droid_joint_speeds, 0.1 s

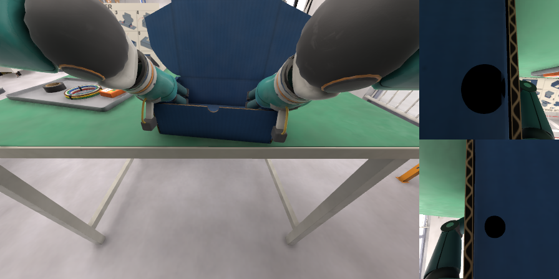R joints 64 47 -70 123 9 -94 4, 505 -137 38, 77 -12 -62, 15 99 0, 7, tips 0 -11 143, 12 14 145, -12 12 145. L joints 72 50 -78 118 13 -74 0, 538 94 37, 77 -11 -62, 14 99 0, 5, tips 0 13 145, 12 -9 145, -12 -9 146. Torso joints 460. Base. Head 0 40. Camera 191 0 196, 77 0 -64, 0 -100 0

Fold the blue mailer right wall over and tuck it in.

[-0.06, -0.03, -0.06, -0.10, -0.10, 0.10, 0.01, 1.00, 0.000, 0.000, 0.000, 0.000, -0.018, -0.006, 0.000, 0.000, 0.000, 0.01, 0.00, 0.00, 0.00, 0.01, 0.00, 0.00, 1.00, 0.000, 0.000, 0.000, 0.000, 0.000, 0.000, 0.000, 0.000, 0.000, -0.001, 0.000, 0.000, 0.00, 0.00, 0.00]
